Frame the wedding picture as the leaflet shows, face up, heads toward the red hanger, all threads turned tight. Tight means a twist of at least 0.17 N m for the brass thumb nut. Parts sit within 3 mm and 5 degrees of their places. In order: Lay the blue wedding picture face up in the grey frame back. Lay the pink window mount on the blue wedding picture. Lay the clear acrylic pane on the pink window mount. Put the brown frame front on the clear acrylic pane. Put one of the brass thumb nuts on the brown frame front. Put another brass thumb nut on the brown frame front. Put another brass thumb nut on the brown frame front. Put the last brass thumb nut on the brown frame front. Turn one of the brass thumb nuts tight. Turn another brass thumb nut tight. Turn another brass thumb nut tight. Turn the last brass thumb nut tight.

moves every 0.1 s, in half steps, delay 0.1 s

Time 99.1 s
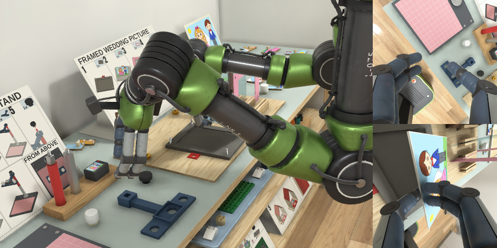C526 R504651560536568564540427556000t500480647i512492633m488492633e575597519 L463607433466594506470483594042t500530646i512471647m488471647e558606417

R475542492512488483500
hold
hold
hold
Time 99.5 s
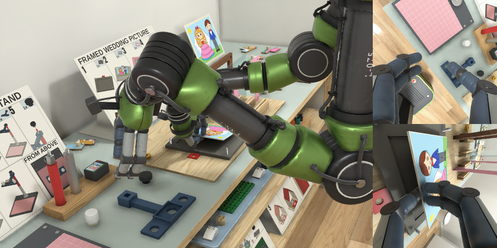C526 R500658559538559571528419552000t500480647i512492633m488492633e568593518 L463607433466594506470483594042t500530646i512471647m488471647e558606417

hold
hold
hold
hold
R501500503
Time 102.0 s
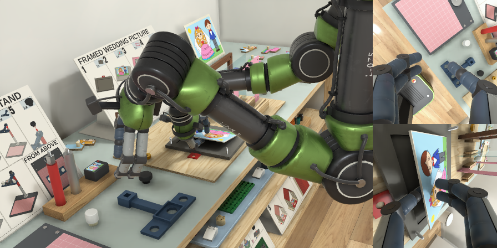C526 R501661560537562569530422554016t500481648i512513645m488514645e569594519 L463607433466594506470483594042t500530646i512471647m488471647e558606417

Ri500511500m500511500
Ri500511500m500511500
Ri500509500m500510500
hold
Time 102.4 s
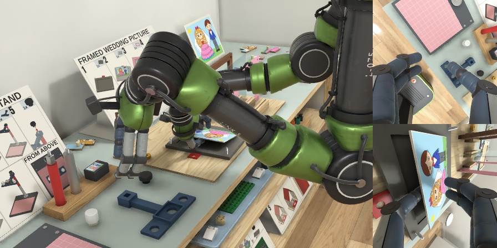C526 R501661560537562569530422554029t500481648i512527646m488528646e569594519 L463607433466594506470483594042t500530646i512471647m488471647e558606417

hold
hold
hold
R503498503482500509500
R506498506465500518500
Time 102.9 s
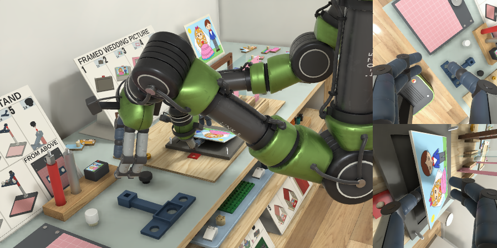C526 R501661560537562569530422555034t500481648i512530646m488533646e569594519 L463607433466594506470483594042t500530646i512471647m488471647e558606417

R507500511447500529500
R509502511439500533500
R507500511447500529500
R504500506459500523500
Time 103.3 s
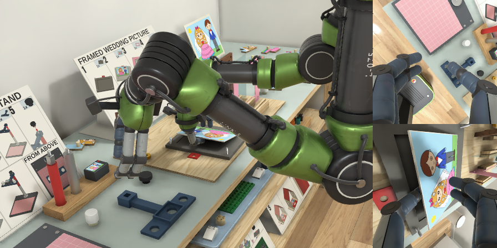C526 R501662561526584548540446574034t500481648i512531646m488533646e577598524 L463607433466594506470483594042t500530646i512471647m488471647e558606417

R499500497477500514500
R495500488
R494500486
R493498483
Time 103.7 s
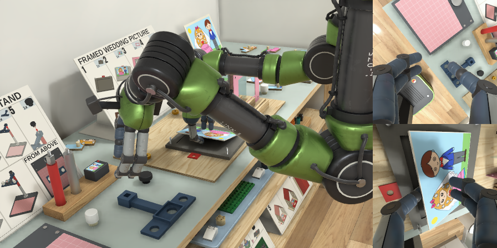C526 R501662560519592536544460580034t500481648i512531646m488533646e579598525 L463607433466594506470483594042t500530646i512471647m488471647e558606417

R493498483 L503498499
R493498483
R493498483
R493496483
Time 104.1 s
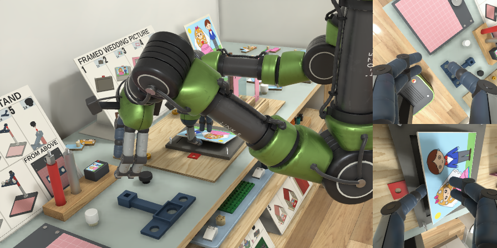C526 R499662557519592536544460580034t500481648i512531646m488533646e578598524 L463607433466594506470483594042t500530646i512471647m488471647e558606417

R494488486
R495476488499502502500
R503448499500508506500i500501500
R513422513501516511500i500502501
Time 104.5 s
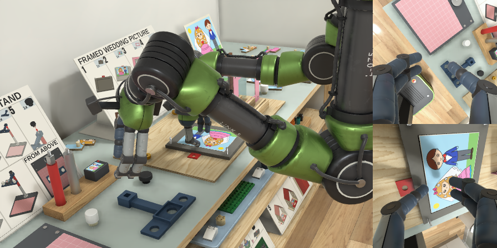C526 R498661555519592536544460580034t500481648i512531646m488533646e578598524 L463607433466594506470483594042t500530646i512471647m488471647e558606417

R533408542503530524500
R552406567506544533500
R568410583507554542500
R574412591509558545500
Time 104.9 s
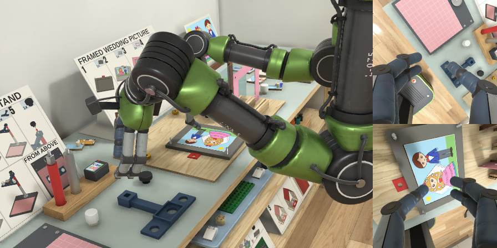C526 R501647560513593534559465573035t500481648i512532646m488533646e585601523 L463607433466594506470483594042t500530646i512471647m488471647e558606417

R577416592511558545500
R581418595511558544500
R583426596511558544500
R586432599511558544500
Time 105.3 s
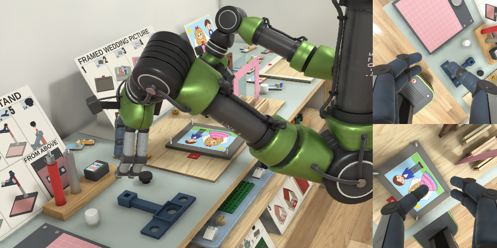C526 R515632577499593537588483543035t500481648i512533647m488533646e602605521 L463606433466594506470483594042t500530646i512471647m488471647e558606417

R589444602511558544500
R590456605511558544500
R592470607509560543500
R588484610509560545500
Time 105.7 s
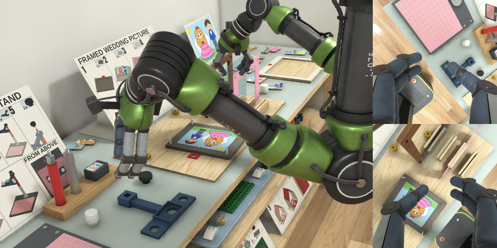C526 R527623592491590543599503516035t500481648i512533647m488533646e609606517 L463606433466594506470483594042t500530646i512471647m488471647e558606417

R585500609509558543500
R576514604508554540500
R558524586506546533500
R542526566504536527500t500499500
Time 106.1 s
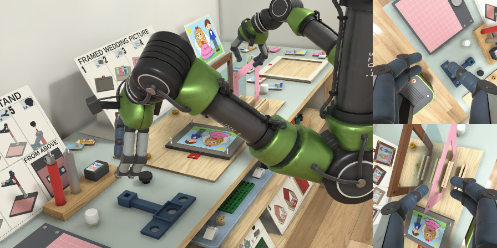C526 R542622612484584551593530480035t500481648i512533647m488533646e615606512 L463606433466594506470483594042t500530646i512471647m488471647e558606417

R525520540503522516500
hold
hold
hold
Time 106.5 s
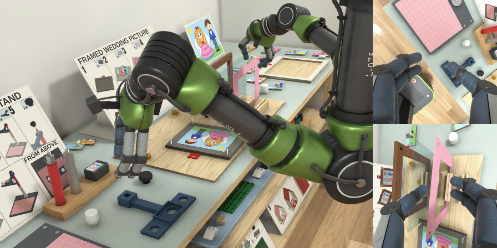C526 R546626619483582554587538469035t500480648i512533647m488533646e615606511 L463606433466594506470483594042t500530646i512471647m488471647e558606417

hold
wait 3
R499498497
hold
hold
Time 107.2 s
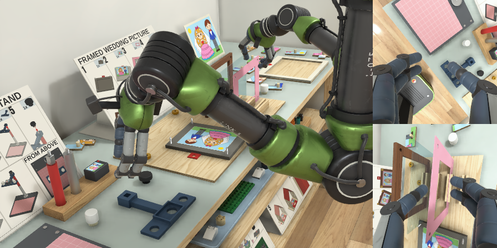C526 R546626619483582555587538469036t500480648i512533647m488533646e615606511 L463606433466594506470483594042t500530646i512471647m488471647e558606417

hold
Rt500494498i500490500m500490501
Rt500488498i500488500m500489500
Rt500487499i500483496m500483496
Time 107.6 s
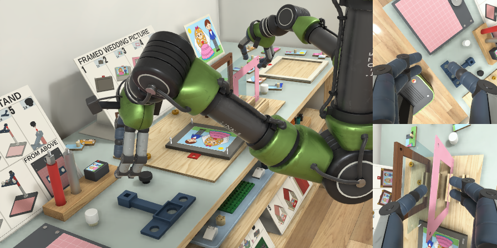C526 R546626619483582555587538469034t500475646i512526647m488527647e615606511 L463606433466594506470483594042t500530646i512471647m488471647e558606417

Rt500484499i500483495m500483495
Ri500483494m500483494
Ri500484493m500484493
Ri500485492m500485492
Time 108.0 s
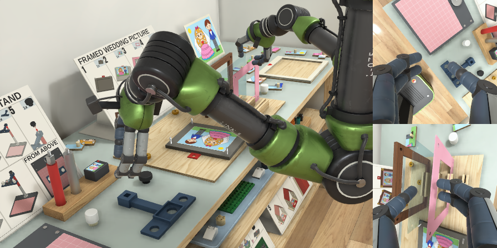C526 R546626619483582555587538469029t500460646i512506640m488507640e615606511 L463606433466594506470483594042t500530646i512471647m488471647e558606417

Ri500486492m500486492
Ri500489494m500488494
Rm500492496
Ri500496498
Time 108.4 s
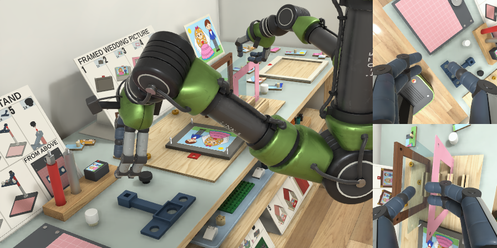C526 R546626619483582555587538469016t500459645i512492633m488492632e615606511 L463606433466594506470483594042t500530646i512471647m488471647e558606417

hold
hold
R502518501499500502500
R502536501
R502548501
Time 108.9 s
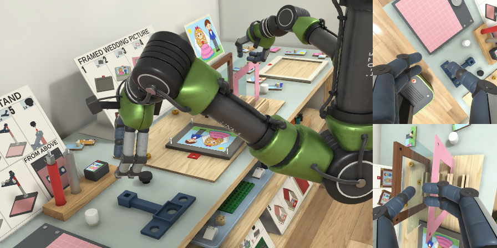C526 R546627619483582555587539469014t500459645i512491632m488491632e615606511 L463606433466594506470483594042t500530646i512471647m488471647e558606417

R499546502
R497538501
R495532503
hold
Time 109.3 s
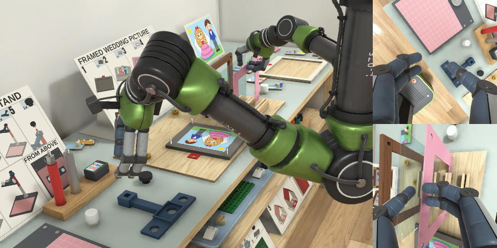C526 R545634619483582554587539469014t500459645i512491632m488491632e616606511 L463606433466594506470483594042t500530646i512471647m488471647e558606417

hold
hold
hold
Rt500510500
R503500499t500514502
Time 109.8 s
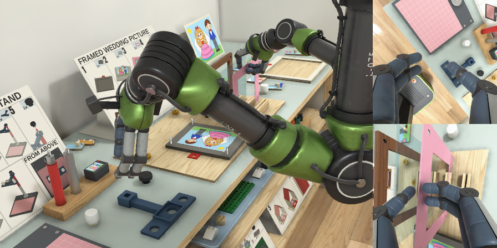C526 R545636619483582554587539469013t500461646i512491632m488491632e616606511 L463606433466594506470483594042t500530646i512471647m488471647e558606417

Rt500516501
Rt500516500
Rt500518498
Rt500518497
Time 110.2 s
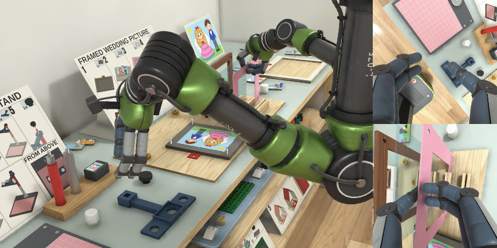C526 R545636619483582555587539469000t500479647i512491632m488491632e616606511 L463606433466594506470483594042t500530646i512471647m488471647e558606417

Rt500519495i500499499
Rt500520493i500497497m500497498
Ri500494496m500494497
Ri500491494m500491495
Ri500489493m500490495
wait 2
R502480501
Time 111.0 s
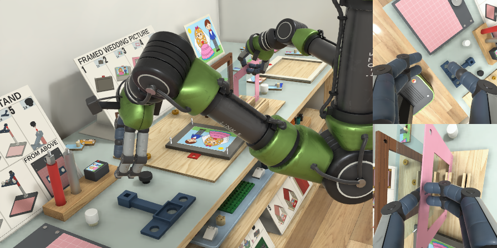C526 R545636619482582555587539469000t500482647i512493633m488493632e616606511 L463606433466594506470483594042t500530646i512471647m488471647e558606417

R502456501
R500430500
R499422496501498498500
R490430478497492491500
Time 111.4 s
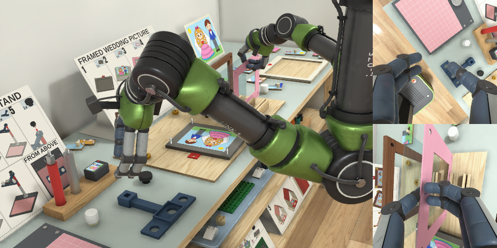C526 R545631619483582554587539469000t500482647i512493633m488493633e615606511 L463606433466594506470483594042t500530646i512471647m488471647e558606417

R481446456492484479500
R467468426485474468500
R457488404481468460500
R450506389478464451500
